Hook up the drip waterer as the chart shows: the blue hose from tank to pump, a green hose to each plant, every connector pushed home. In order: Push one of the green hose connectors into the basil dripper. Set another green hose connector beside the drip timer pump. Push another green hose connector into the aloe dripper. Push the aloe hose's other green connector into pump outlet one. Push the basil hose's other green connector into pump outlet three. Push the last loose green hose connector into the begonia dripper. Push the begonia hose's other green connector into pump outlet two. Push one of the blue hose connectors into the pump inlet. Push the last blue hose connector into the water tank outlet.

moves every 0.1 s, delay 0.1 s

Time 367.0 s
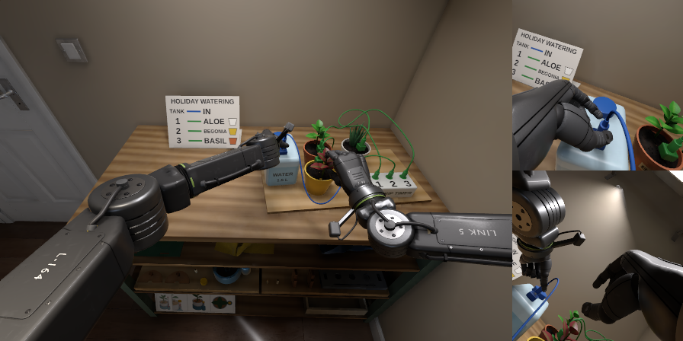C543 R544590353489553584476416549014t513521604i513558606m505537562r492534555l482533550e620559277 L522607397566559547558501418011t513477605i513444605m505463562r491466555l482467550e454572304 E495543

L500502498
L501503499
hold
hold
hold
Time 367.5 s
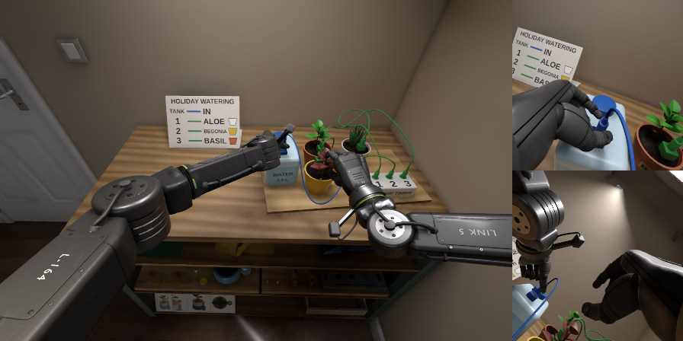C543 R544590353489553584476416549014t513521604i513558606m505537562r492534555l482533550e620559277 L522608398566559547558501418011t513477605i513444605m505463562r491466555l482467550e455572304 E495543

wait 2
L498499498t500497500i500502500
Lt500495500i500504500
Lt500495500i500504500
Lt500495500i500504500
Lt500498500i500503500
Lt500492497i501507497m500500499r500500499l500500499
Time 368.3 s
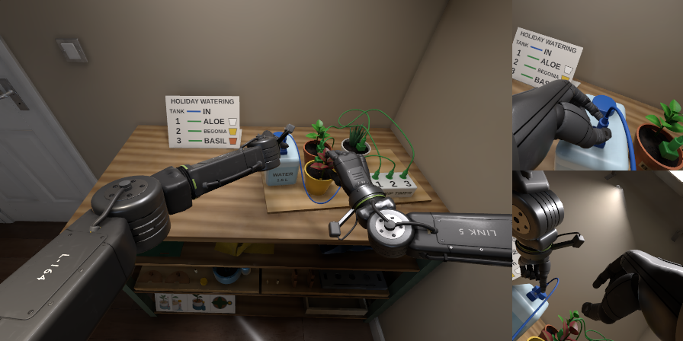C543 R544590353489553584476416549014t513521604i513558606m505537562r492534555l482533550e620559277 L522608397566559547558501418005t513473605i513448605m505463563r491466555l482467550e455572304 E495543

Lt502481493i503517493m500500497r500500497l501500498
Lt503473487i505525487
L499499498t503473487m500500497l501500498
Li505525488m500500497r500500498l501500498
Li505525487r500500498
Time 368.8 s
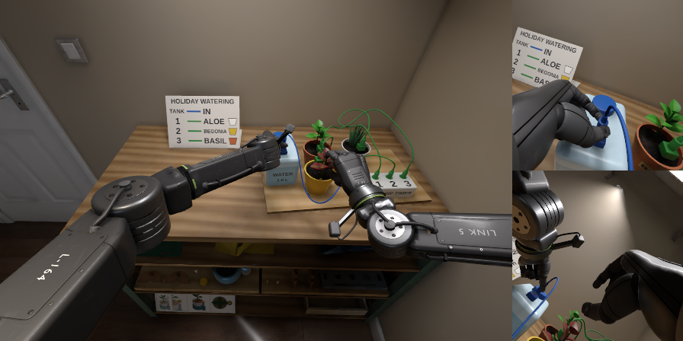C543 R544590353489553584476416549014t513521604i513558606m505537562r492534555l482533550e620559277 L522608397566559547558501418001t513470604i513450604m505463559r491466553l482467548e454572304 E495543

Lm500500497r500500498l500500498
Lr500500498l500500498
hold
Lm500500498r500499498l500499498
L499500498
L500501498501500500500
L500502498501500501500m500500498r500499498l500499499
L500503498501500501500
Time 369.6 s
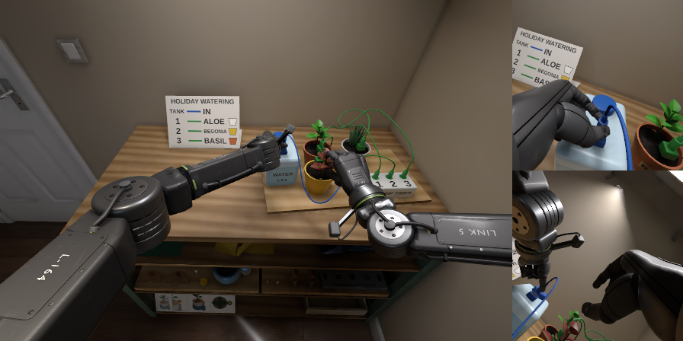C543 R544590353489553584476416549014t513521604i513558606m505537562r492534555l482533550e620559277 L522608397566559547558501418001t513470604i513450605m505463555r492465549l482466544e455573304 E495543

hold
hold
hold
hold
L499503499502500501500
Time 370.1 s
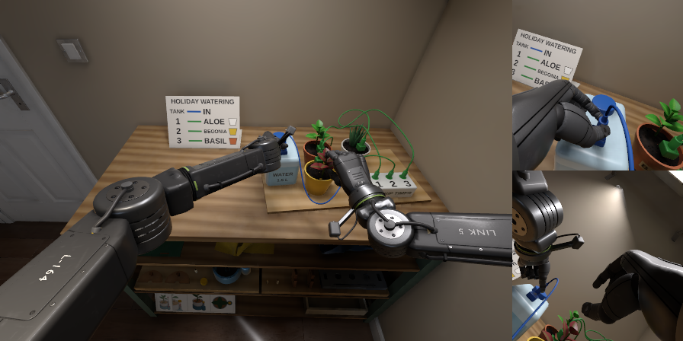C543 R544590353489553584476416549014t513521604i513558606m505537562r492534555l482533550e620559277 L522609398565559548558503418001t513470604i514450605m505463553r492465547l482465543e455573304 E495543

L499504499504500503500
L499505499504500503500
L499506499503500503500
hold
hold
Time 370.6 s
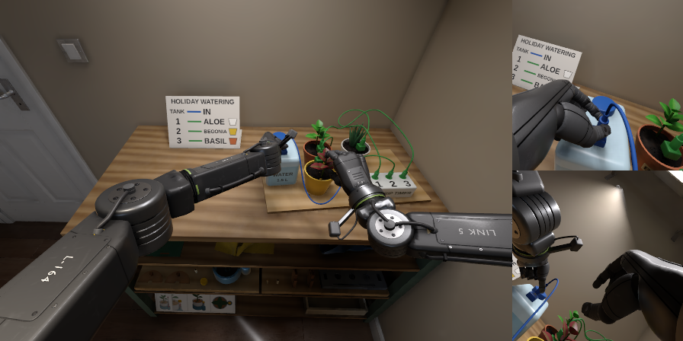C543 R544590353489553584476416549014t513521604i513558606m505537562r492534555l482533550e620559278 L522609398563559550557508419001t515470604i514450605m505463553r492465547l482465543e455574304 E495543

hold
hold
L499506500
L498507500500500500500
hold
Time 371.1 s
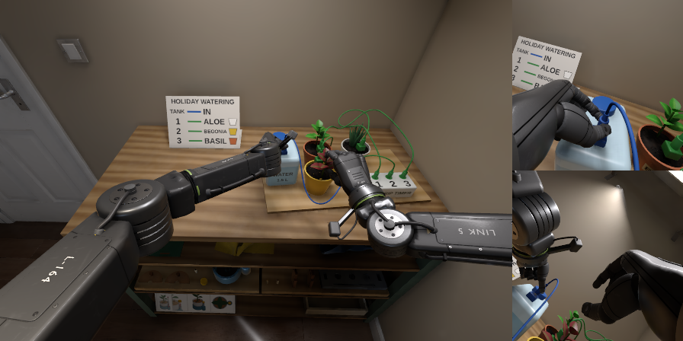C543 R544590353489553584476416549014t513521604i513558606m505537562r492534555l482533550e620559278 L522609398563559551557509419001t515469604i514450605m505463553r492465547l482465543e456574304 E495543

hold
hold
Lt499476488i505526487r500499499
hold
hold
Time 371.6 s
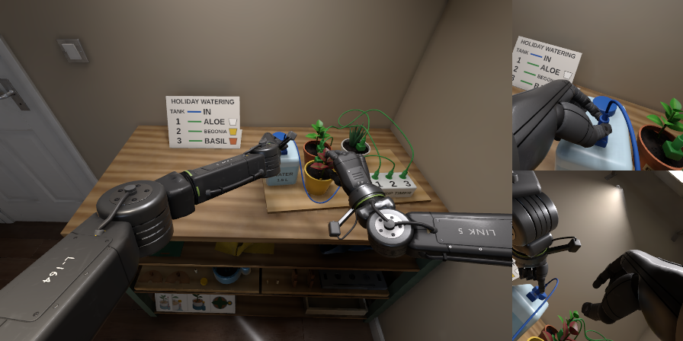C543 R544590354489553584476416549014t513521604i513558606m505537562r492534555l482533550e620559278 L522610398563558551557509419000t516469604i513450605m505463553r492464547l482465543e456574304 E495543

L500507499
L500508499500499501500
L500509499t497476489
L500509499
hold
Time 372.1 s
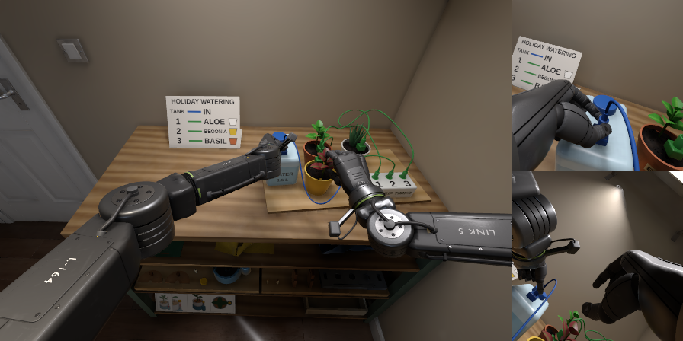C543 R545590353489553584476416549014t513521604i513558606m505537562r492534555l482533550e620559278 L522611398563558552558510419001t516469604i513450605m505463553r492464547l482465543e456575304 E495543

hold
hold
L499505499497500498500
L499502499495500497500
L499500499494500496500
L499499499493500496500
